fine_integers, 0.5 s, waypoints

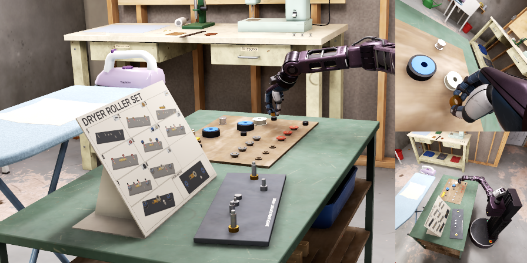R 474 -610 62, 0 0 -100, 63 -78 0, 14, tips 11 24 104, 20 51 105, 5 51 104, -9 34 51, -17 33 46. Base. Camera 302 1554 609, 19 -94 -27, -98 -19 -5
47368,-61022,6168,-29642,-10408,-39,1406,1137,2428,10409,2042,5128,10548,491,5060,10450,-852,3398,5094,-1727,3288,4617,0,0,0

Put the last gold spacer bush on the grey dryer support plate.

49710,-48496,7304,-28482,-13220,-70,55,1337,3727,10009,1842,4327,10248,491,4560,10250,-849,3492,4837,-1758,3391,4351,-2,-1,-1
